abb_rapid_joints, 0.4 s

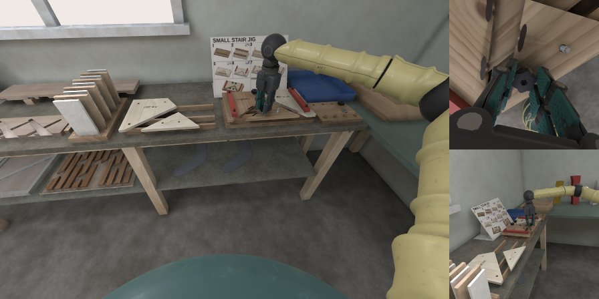R joints 104 42 82 91 101 91 98, 813 -203 75, 0 0 -100, -76 -65 0, 30. Torso joints 405. Base. Head -2 45. Camera 132 -4 494, 71 -3 -71, -4 -100 0
MoveAbsJ [104.4,41.7,81.8,91.2,100.6,91.5,98.3], vmax, fine, tool0;
g_MoveTo 29.6;
Set_torso [405.3];
Set_base [0.0,0.0,0.0];
Set_head [-2.3,44.9];

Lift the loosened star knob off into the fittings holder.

MoveAbsJ [102.4,41.8,84.9,91.2,99.1,93.4,51.5], vmax, fine, tool0;
g_MoveTo 19.8;
Set_torso [404.5];
